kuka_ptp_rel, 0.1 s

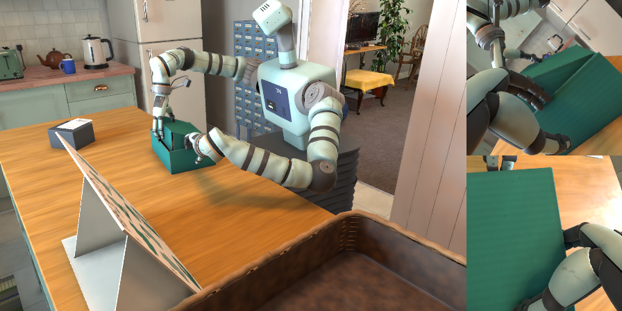R joints 111 39 -77 80 125 -94 51, 548 -7 113, -27 -25 -93, 69 62 -37, 72, tips 11 -3 104, 18 82 105, 3 81 105. L joints 47 55 -18 99 140 -76 -32, 512 150 74, 6 -54 -84, -9 83 -55, 45, tips 13 -11 105, 18 -69 106, 4 -68 105. Torso joints 175. Base. Camera 825 1113 522, -39 -82 -41, -90 43 -1

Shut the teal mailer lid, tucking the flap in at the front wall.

R: PTP_REL {A1 -0.03, A2 -0.10, A3 -0.01, A4 -0.12, A5 -0.04, A6 0.01, A7 -0.04}
R: GRIP(56.6)
R: SET_thumb({thumb_x 1.2, thumb_y 1.2, thumb_z 0.1})
L: GRIP(30.5)
